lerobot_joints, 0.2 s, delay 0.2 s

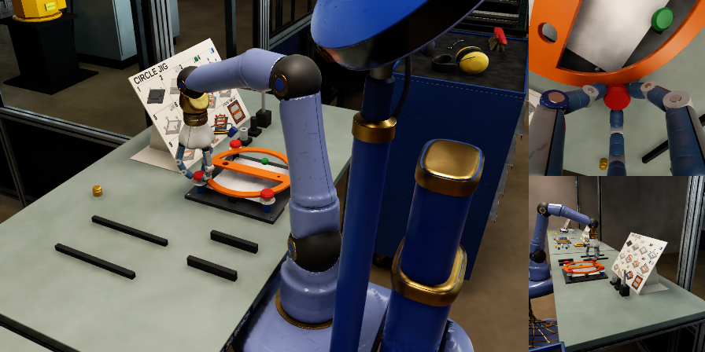R joints 44 11 26 102 -5 68 -111, 439 -154 72, 0 0 -100, -6 100 0, 31, tips 0 -23 146, 20 12 146, -21 12 146. Torso joints 376. Base. Camera -188 760 747, 37 -76 -53, -90 -44 0
{"j1.pos": 44.4, "j2.pos": 11.0, "j3.pos": 25.5, "j4.pos": 102.1, "j5.pos": -5.2, "j6.pos": 68.0, "j7.pos": -110.5, "grip.pos": 22, "thumb_x.pos": 0.0, "thumb_y.pos": -22.8, "thumb_z.pos": 146.3, "index_x.pos": 19.8, "index_y.pos": 12.1, "index_z.pos": 146.0, "middle_x.pos": -21.2, "middle_y.pos": 11.9, "middle_z.pos": 146.3, "t1.pos": 376.5, "forward.pos": 0.0, "left.pos": 0.0, "turn_left.pos": 0.0}

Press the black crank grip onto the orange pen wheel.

{"j1.pos": 44.4, "j2.pos": 10.6, "j3.pos": 25.5, "j4.pos": 101.2, "j5.pos": -5.0, "j6.pos": 69.2, "j7.pos": -110.8, "grip.pos": 26, "thumb_x.pos": 0.0, "thumb_y.pos": -26.5, "thumb_z.pos": 146.3, "index_x.pos": 22.1, "index_y.pos": 13.1, "index_z.pos": 146.1, "middle_x.pos": -23.4, "middle_y.pos": 13.1, "middle_z.pos": 146.3, "t1.pos": 376.5, "forward.pos": 0.0, "left.pos": 0.2, "turn_left.pos": 0.0}
